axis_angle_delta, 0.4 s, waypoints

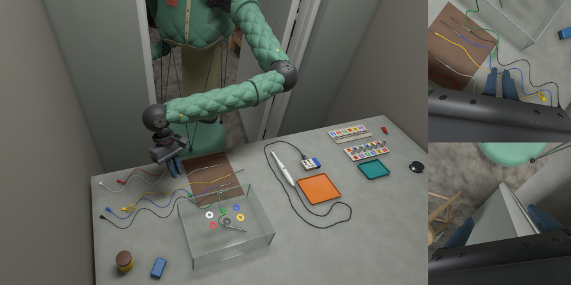R 307 -158 674, 13 10 -99, -18 98 8, 110. L 910 384 914, 17 38 -91, 92 -40 1, 12. Camera 1409 685 1678, -65 -23 -72, -39 92 6

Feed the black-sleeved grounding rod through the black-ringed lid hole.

right position: 0.0 0.0 0.0
left position: 1.4 3.3 -9.8; rotation: 0.02 0.02 1.00 12.0
